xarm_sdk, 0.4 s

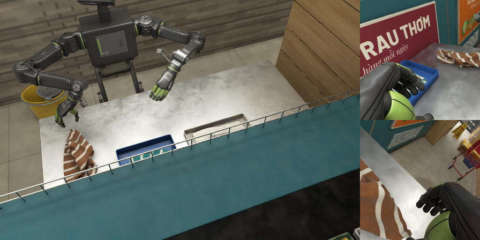R 460 -322 963, 0 -3 -100, 17 -98 3, 54, tips 15 13 124, 21 81 125, 4 81 125, -13 82 121, -27 84 109. L 526 117 1072, -9 -50 -86, -80 55 -24, 41, tips 15 -19 124, 21 -75 126, 4 -75 125, -12 -76 122, -28 -77 109. Base. Camera 1592 -105 2164, -61 20 -77, 34 94 -2
right.set_servo_cartesian([460.5, -322.2, 962.9, 178.3, 0.3, 9.9])
right.set_gripper_position(475)
right.move_thumb(14.9, 12.8, 124.2)
right.move_index(21.3, 81.3, 125.4)
right.move_middle(3.7, 81.5, 125.2)
right.move_ring(-13.0, 82.0, 121.4)
right.move_little(-27.4, 84.5, 109.4)
left.set_servo_cartesian([526.5, 117.1, 1072.3, -164.4, -26.8, -131.8])
left.set_gripper_position(362)
left.move_thumb(14.9, -19.0, 124.2)
left.move_index(21.2, -75.0, 125.6)
left.move_middle(4.2, -74.8, 125.2)
left.move_ring(-12.5, -75.5, 122.0)
left.move_little(-27.9, -77.2, 109.5)
base.move(0.0, 0.0, 0.0)

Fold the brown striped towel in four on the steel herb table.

right.set_servo_cartesian([455.1, -323.2, 948.5, 180.1, 0.4, 5.0])
right.set_gripper_position(508)
right.move_thumb(15.1, 11.7, 124.2)
right.move_index(21.2, 82.3, 125.4)
right.move_middle(3.7, 82.5, 125.2)
right.move_ring(-12.9, 83.0, 121.4)
right.move_little(-27.4, 85.1, 109.4)
left.set_servo_cartesian([526.4, 117.1, 1072.3, -164.4, -26.7, -131.8])
left.set_gripper_position(364)
left.move_thumb(15.1, -19.6, 124.3)
left.move_middle(4.2, -74.3, 125.1)
left.move_ring(-12.4, -74.8, 122.0)
left.move_little(-27.9, -77.4, 109.5)
